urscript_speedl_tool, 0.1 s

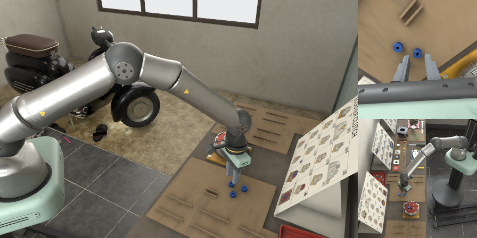R 160 674 651, 1 100 0, -36 1 93, 28. Base. Camera 1506, -2 56 83, 100 3 0

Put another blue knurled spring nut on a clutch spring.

speedl(in_tool([0.001, -0.001, 0.109, 0.00, 0.00, 0.00]), a=5)
rq_move(190)
set_base([0.000, 0.000, 0.00])
